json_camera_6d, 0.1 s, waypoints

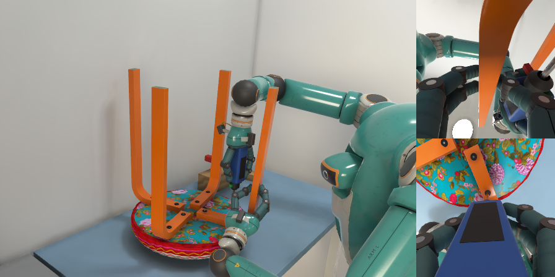R 77 103 1109, -9 95 29, 67 -15 73, 36, tips 0 -25 145, 12 27 146, -12 28 146. L 134 146 1093, 41 -66 63, -91 -22 36, 13, tips 0 17 145, 12 -13 146, -12 -13 146. Base. Camera 663, 7 -95 -30
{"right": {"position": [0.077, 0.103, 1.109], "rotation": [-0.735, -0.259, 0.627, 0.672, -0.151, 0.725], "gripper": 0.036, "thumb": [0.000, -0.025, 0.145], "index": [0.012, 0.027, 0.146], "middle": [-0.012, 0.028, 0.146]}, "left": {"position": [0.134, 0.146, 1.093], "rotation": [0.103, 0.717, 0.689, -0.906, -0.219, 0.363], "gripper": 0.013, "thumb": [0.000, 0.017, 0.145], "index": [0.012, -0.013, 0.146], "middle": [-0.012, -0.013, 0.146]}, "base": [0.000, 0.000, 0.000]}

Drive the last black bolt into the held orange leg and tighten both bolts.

{"right": {"position": [0.077, 0.111, 1.112], "rotation": [-0.739, -0.251, 0.625, 0.668, -0.158, 0.727], "gripper": 0.021, "thumb": [0.000, 0.004, 0.132], "index": [0.012, 0.004, 0.139], "middle": [-0.012, 0.004, 0.138]}, "left": {"position": [0.133, 0.145, 1.093], "rotation": [0.107, 0.717, 0.689, -0.899, -0.225, 0.375], "gripper": 0.000, "thumb": [0.000, -0.008, 0.134], "index": [0.012, 0.010, 0.135], "middle": [-0.012, 0.011, 0.134]}, "base": [0.000, 0.000, 0.000]}
